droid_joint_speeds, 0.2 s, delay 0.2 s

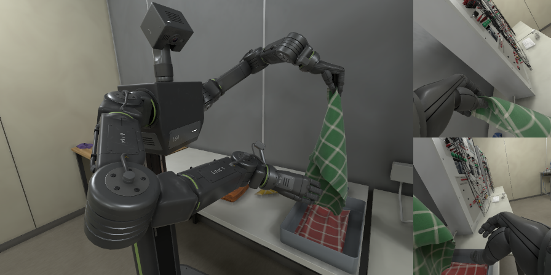R joints 65 45 -92 122 -3 -51 148, 518 -14 267, 31 80 -51, 94 -33 6, 37, tips 12 15 105, 17 64 105, 4 64 106, -11 64 102, -23 66 91. L joints 130 40 -112 105 68 -81 83, 579 191 499, 22 13 -97, -92 -31 -25, 0, tips 12 -40 104, 17 -47 107, 2 -40 107, -11 -38 102, -23 -40 91. Torso joints 812. Base. Camera 527 -567 547, -47 84 -25, 88 47 -6

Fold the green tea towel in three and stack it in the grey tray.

[-0.53, 0.00, 0.45, 0.15, -0.32, -0.14, 0.05, 0.54, 0.000, 0.000, 0.000, 0.000, 0.000, 0.000, 0.000, 0.000, 0.000, 0.000, 0.000, 0.000, 0.000, 0.000, 0.000, 0.33, -0.41, -0.32, -0.11, 0.32, -0.04, 0.31, 1.00, 0.000, 0.000, 0.000, 0.000, 0.000, 0.000, 0.000, 0.000, 0.000, 0.000, 0.000, 0.000, 0.000, 0.000, 0.000, -0.002, 0.000, 0.000, 0.00]
